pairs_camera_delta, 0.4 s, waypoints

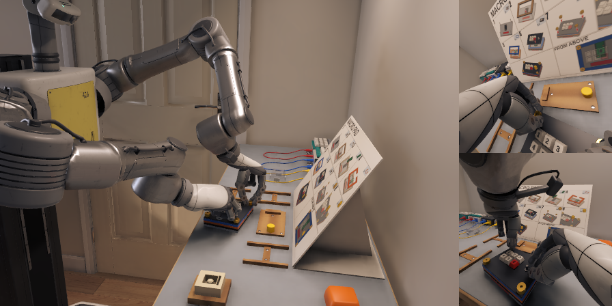R -14 156 957, 23 61 76, 97 -18 -16, 6, tips 17 40 134, 26 61 135, 7 62 135, -11 44 71. L 59 133 1043, -2 96 29, -87 13 -47, 8, tips 16 -37 133, 25 -60 135, 7 -63 134, -11 -43 70. Base. Camera 481, 2 -95 -30

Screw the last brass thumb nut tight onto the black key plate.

R: position x=+0 y=+16 z=+4 rotation rx=-0.3 ry=+0.1 rz=+0.8 grip=+22 thumb thumb_x=-4 thumb_y=-22 thumb_z=+3 index index_x=+0 index_y=+0 index_z=+0 middle middle_x=+0 middle_y=+1 middle_z=+1 ring ring_x=+0 ring_y=+0 ring_z=+0 | L: position x=+1 y=+1 z=+0 rotation rx=+0.0 ry=+4.5 rz=+1.5 grip=-8 thumb thumb_x=+2 thumb_y=-26 thumb_z=-11 index index_x=-3 index_y=+13 index_z=-6 middle middle_x=-1 middle_y=+9 middle_z=-4 ring ring_x=+0 ring_y=+0 ring_z=-4 | base forward=+0 left=+0 turn_left=+0.0
